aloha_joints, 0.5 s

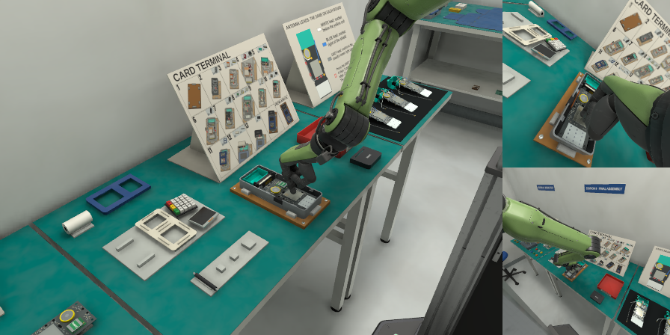R joints -45 45 108 -72 119, 168 -469 868, 0 3 -100, 2 -100 -3, 0, tips 21 44 80, 18 48 125, 6 44 74, -10 40 66. Torso joints 880. Base. Camera 804 -78 1443, -63 -52 -57, -64 77 0
[-0.779, 0.793, 1.882, -1.263, 2.084, 0.00, 0.021, 0.044, 0.080, 0.018, 0.048, 0.125, 0.006, 0.044, 0.074, -0.010, 0.040, 0.066, 0.880, 0.000, 0.000, 0.000]

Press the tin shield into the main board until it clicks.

[-0.795, 0.804, 1.881, -1.251, 2.099, 0.00, 0.021, 0.044, 0.080, 0.017, 0.047, 0.124, 0.006, 0.044, 0.074, -0.010, 0.040, 0.066, 0.880, 0.000, 0.000, 0.000]
